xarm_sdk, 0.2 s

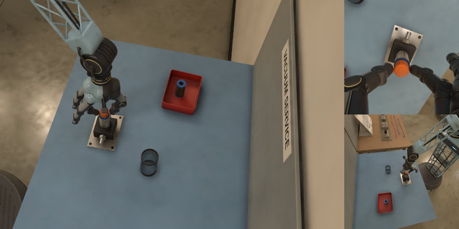R 664 99 962, 0 0 -100, -100 1 0, 31, tips 0 -29 176, 30 95 176, 0 26 178, -30 94 176. Camera 675 -633 2078, 16 52 -84, 98 -15 10
arm.set_servo_cartesian([663.6, 98.7, 961.9, -179.8, 0.1, -90.6])
arm.set_gripper_position(175)
arm.move_thumb(0.0, -28.7, 175.7)
arm.move_index(30.3, 94.8, 176.1)
arm.move_middle(0.0, 26.0, 177.9)
arm.move_ring(-30.3, 94.3, 176.4)

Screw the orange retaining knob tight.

arm.set_servo_cartesian([663.7, 98.7, 961.7, -179.8, 0.1, -88.5])
arm.set_gripper_position(207)
arm.move_thumb(0.0, -31.3, 175.7)
arm.move_index(30.3, 103.3, 171.6)
arm.move_middle(0.0, 28.0, 177.9)
arm.move_ring(-30.3, 102.8, 171.8)
